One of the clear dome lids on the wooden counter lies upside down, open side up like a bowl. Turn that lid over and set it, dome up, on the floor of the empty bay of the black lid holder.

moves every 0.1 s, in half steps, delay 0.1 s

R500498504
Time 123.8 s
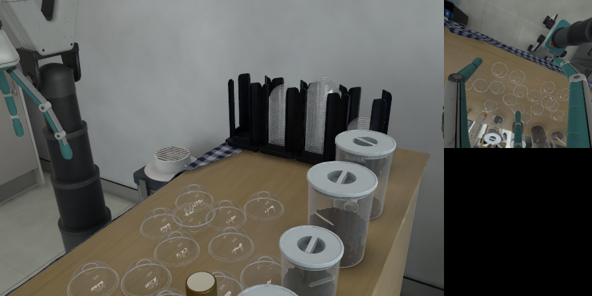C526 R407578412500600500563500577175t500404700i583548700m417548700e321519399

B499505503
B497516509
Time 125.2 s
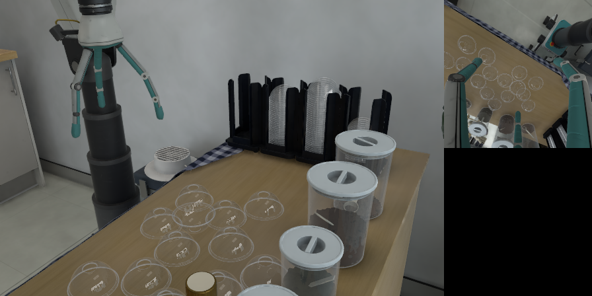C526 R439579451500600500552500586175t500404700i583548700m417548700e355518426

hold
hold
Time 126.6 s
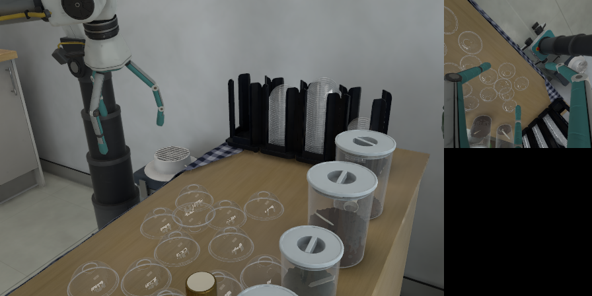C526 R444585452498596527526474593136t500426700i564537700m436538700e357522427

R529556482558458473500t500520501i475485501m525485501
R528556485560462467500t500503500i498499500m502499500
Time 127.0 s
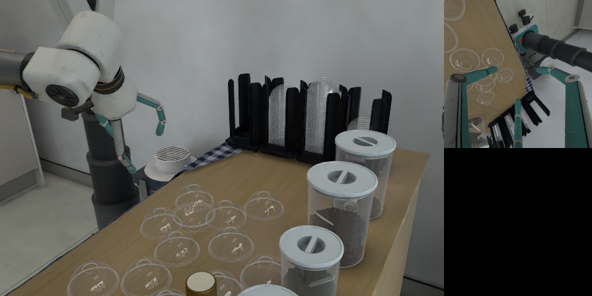C526 R450595450502579561496439579107t500438701i551529701m449529701e362532429

R523560487554492446500i507504499m493504499
R521560488547504440500
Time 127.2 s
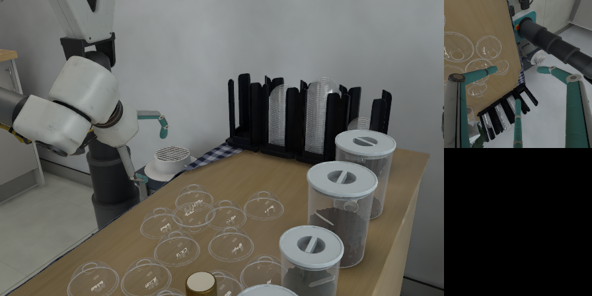C526 R453599450509566575482427566109t500437700i552530700m448530700e365538431

R518560492537518438500
R515558495526532437500
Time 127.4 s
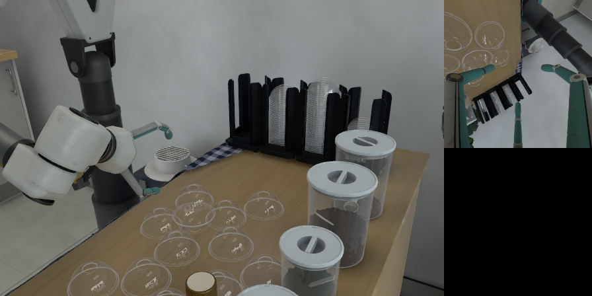C526 R457605449525548584467422554121t500433700i558533700m442533700e365549436

R515556499509546443500
R514554502492556451500
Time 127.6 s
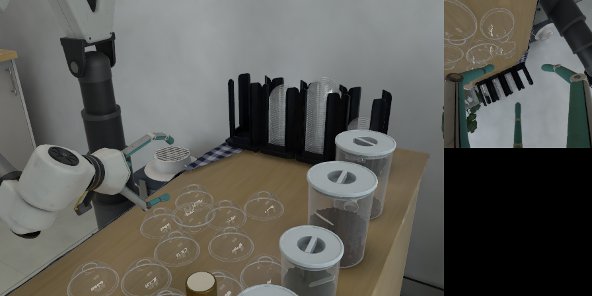C526 R459609448539538584460425553122t500433700i558534700m442534700e363552439

R515548504473558466500
R515544504462556480500
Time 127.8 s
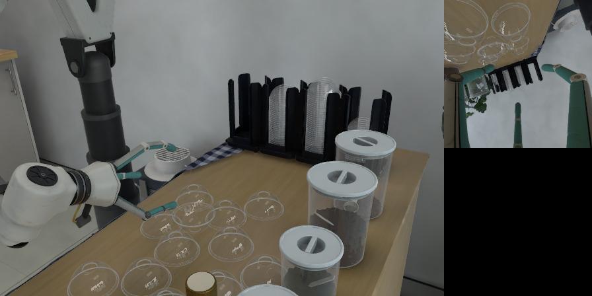C526 R461614448558534574460432562122t500433700i558534700m442534700e354556444

R518532505458546495500
R518526505461536505500
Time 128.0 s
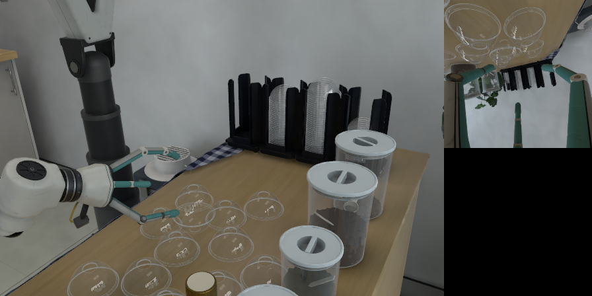C526 R464618447571539559469443576122t500433700i558534700m442534700e343556448

R514516502470524507500e462484509
R510510502480514505500
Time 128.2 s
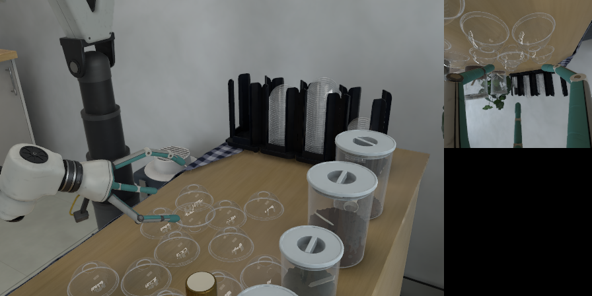C526 R466621446575547546478452585122t500433700i558534700m442534700e337554449

R505504502490508502500
hold
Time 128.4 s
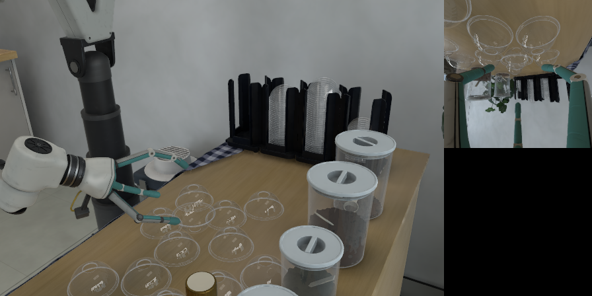C526 R466622446576550541482456588122t500433700i558534700m442534700e334553450

R499498503498500501500
hold
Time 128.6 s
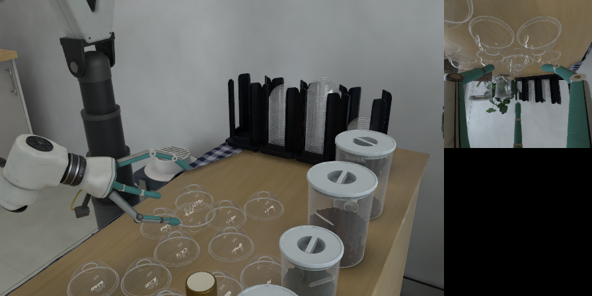C526 R466622446576551539483457589122t500433700i558534700m442534700e334553450

hold
hold
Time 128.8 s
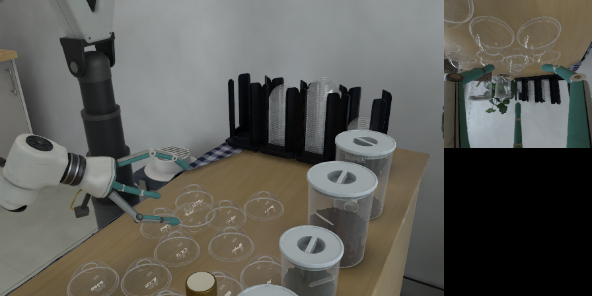C526 R466622446576551540483457589122t500433700i558534700m442534700e334553450

hold
hold
R501496506
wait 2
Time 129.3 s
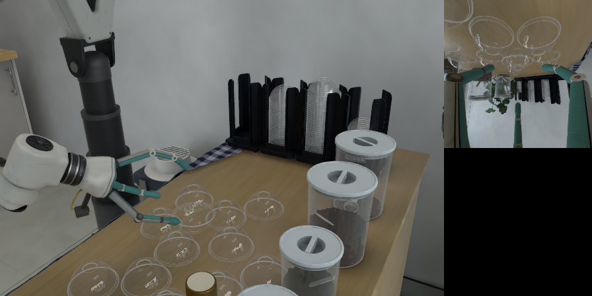C526 R466622446576551540483457589122t500433700i558534700m442534700e334553450

hold
R508504507t500499500
R518512514
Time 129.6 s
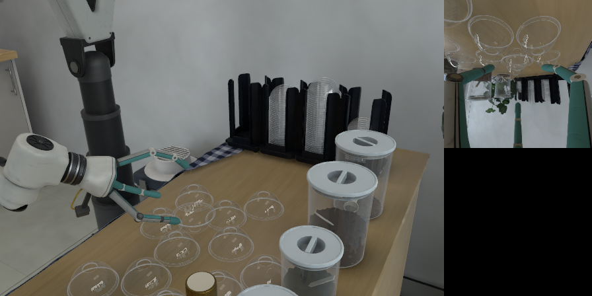C526 R466622446576551540483457589122t500433700i558534700m442534700e334553450

R531524519
R540534523t500502500i499500500m501500500
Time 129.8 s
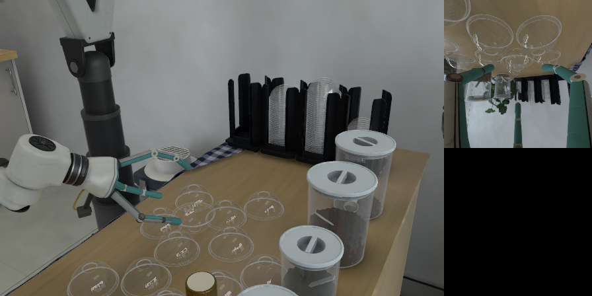C526 R468623447576551540483457589122t500432700i558534700m442534700e335554450

R542536524t500503500i495497500m505497500
R538534524t500501500i499500500m501500500
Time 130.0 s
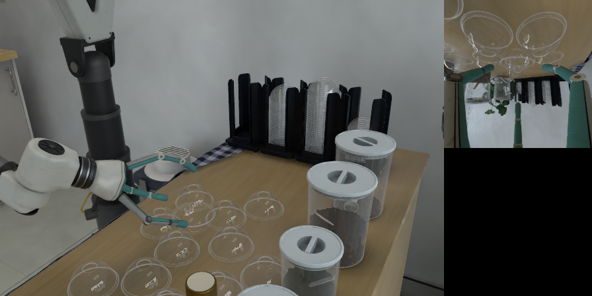C526 R471626449576551540483457589122t500432700i558534700m442534700e338557451

R534528521t500503500i496497500m504497500
R529524520t500499500i502501500m498501500
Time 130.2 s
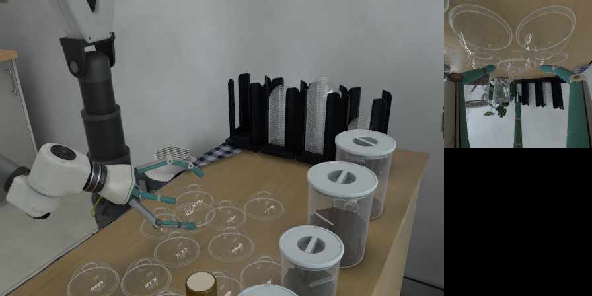C526 R476630451576551540482457589117t500434700i556532700m444532700e343562452

R525516515
R517514512t500502500i498499500m502499500
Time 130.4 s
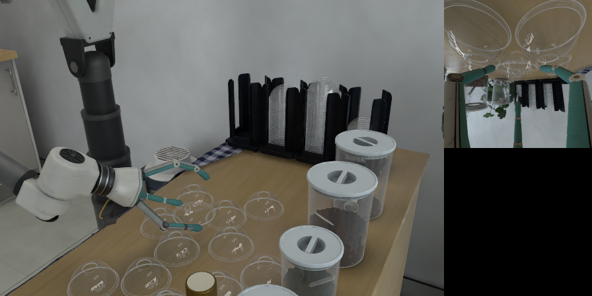C526 R478632452576551540482457589115t500435700i555532700m445532700e344563453

Rt500509500i492495500m508495500
R502504504t500511500i490494500m510494500
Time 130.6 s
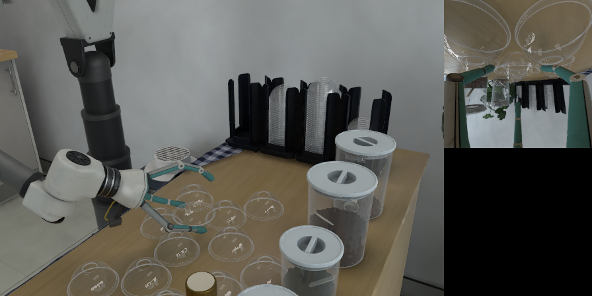C526 R480634453576551540483457589118t500434700i556532700m444532700e346564453

Rt500511500i490494500m510494500
R497500504t500511500i491495500m509495500
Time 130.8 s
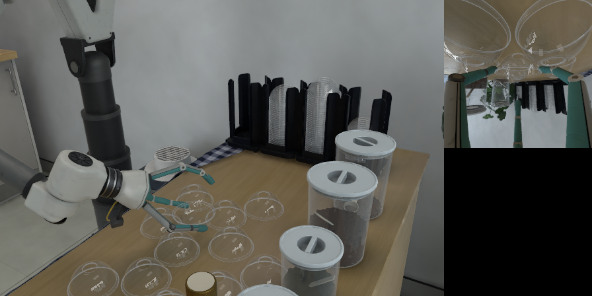C526 R480634453576551540483457589102t500442700i549528700m451528700e346564453

R496500502t500503500i496498500m504498500
Rt500504499i493495499m505497499
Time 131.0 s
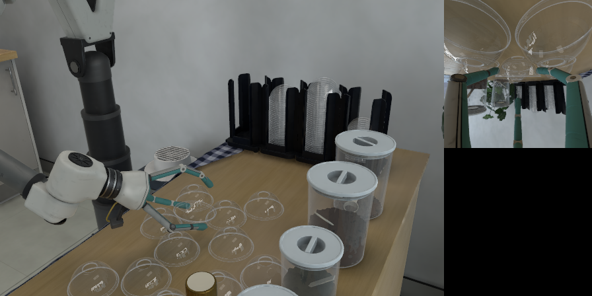C526 R480635453576551540483457589091t500447700i545527700m456525700e346565454

R498500501t500502499i494494499
R499500503t500507499i492492499m506497499
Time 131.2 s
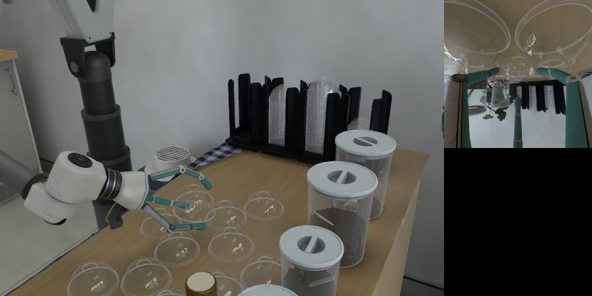C526 R480635453576551540483457589088t500447699i544527699m460523699e346565454

R499502503t500508500
Rt500509500m504498500
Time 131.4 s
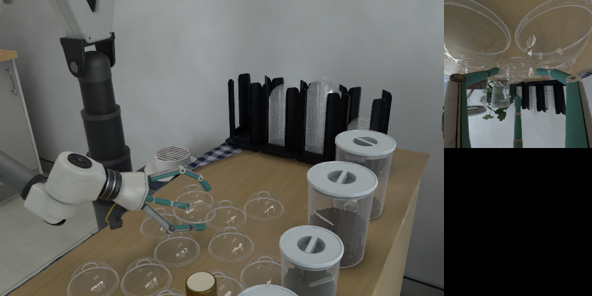C526 R480635453576551540483457589086t500447699i543527699m462522699e346565454

R496500502t500507500i493492500
hold
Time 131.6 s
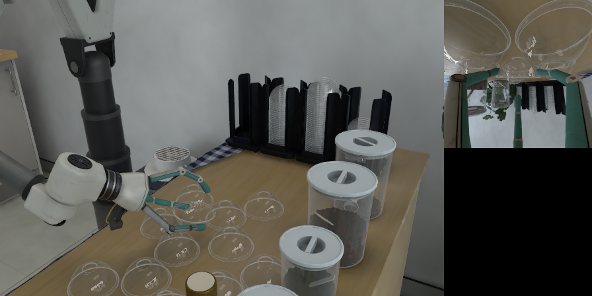C526 R480636453576551540483457589083t500449699i543527699m464521699e346565454

hold
hold
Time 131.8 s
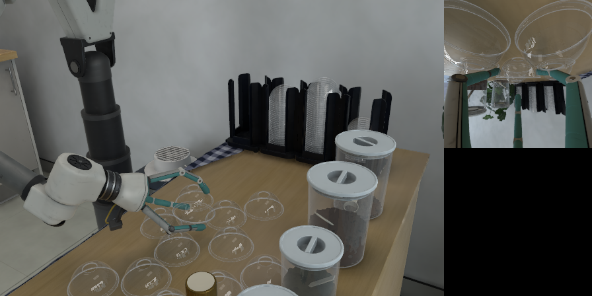C526 R479636453576551540483457589081t500449699i543527699m465520699e346565454

R503484505496500506500
R506468508493500512500
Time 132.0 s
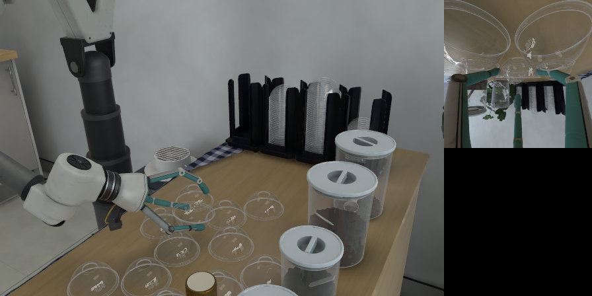C526 R479636453576551540483457589081t500449699i542527700m465520699e346565454

R511442515489500523500
R514424520486500531500i494491499
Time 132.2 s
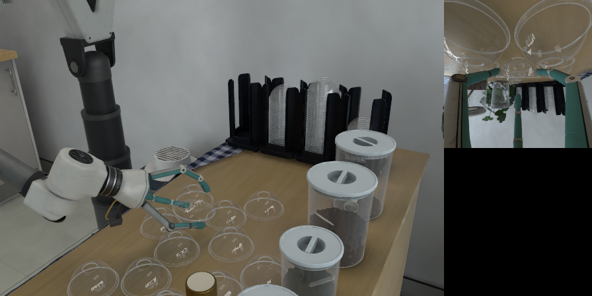C526 R480634453574554539484458589081t500449699i542526700m465520699e346562451

R517422527481500535500
R519434535480500538500
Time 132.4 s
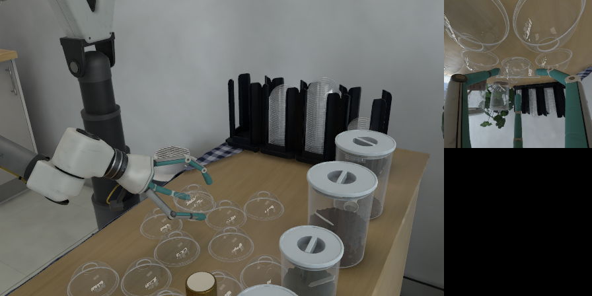C526 R481628455569562536488461591081t500449699i542526700m465520699e347553444

R521452545481500540500
R524464551481500540500
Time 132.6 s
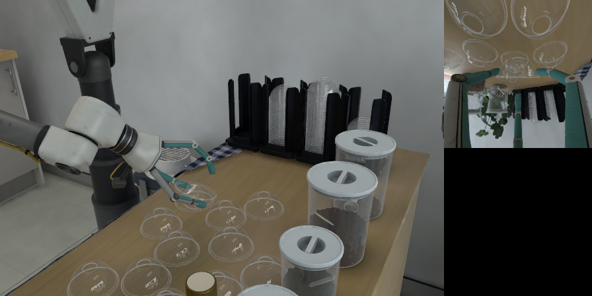C526 R482623457562572532492465593081t500449699i542526699m465520699e352545437

R527472553481500540500
R529476553478502539500
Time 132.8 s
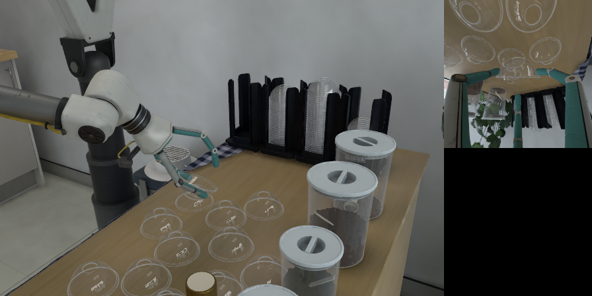C526 R483620461553580528495470595081t500449699i542526699m465520699e359542434

R530482554478502539500
R532486558480502538500i495491499
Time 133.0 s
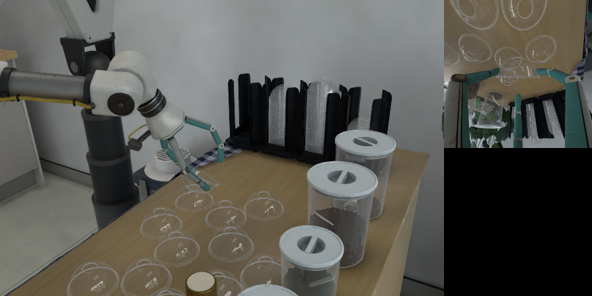C526 R485619466543588522499476597081t500449699i542526699m465520699e368543433

R532496564481500540500
R532502569479500541500
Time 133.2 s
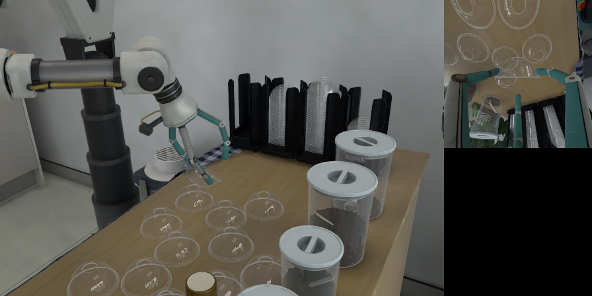C526 R487618470533593516502482598081t500449699i542525699m465520699e379544434

R531506571479500541500
R531506571478502539500
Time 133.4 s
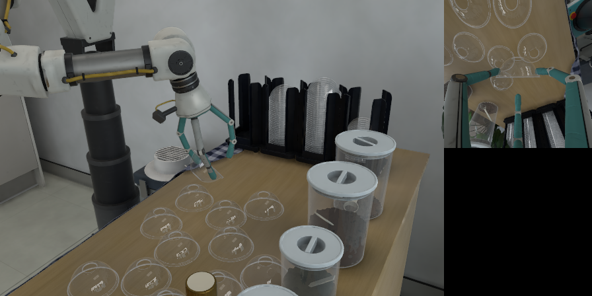C526 R490619477518598509504490599081t500449699i543525699m465520699e399547438

R530508570480502538500
R530512570480500538500
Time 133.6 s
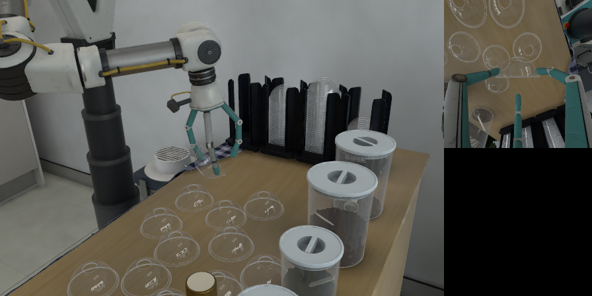C526 R492620483506600503506497600081t500449699i543525699m465520699e412548443

R531520567480500538500
R528530564478500539500
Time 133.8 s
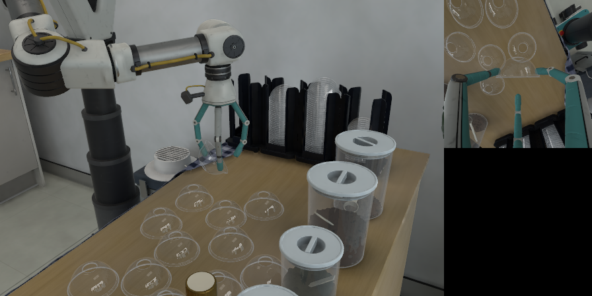C526 R494621487497600499506501600081t500449699i543525699m465520699e418548447

R526540561478500539500
R523548558480500538500e609496610
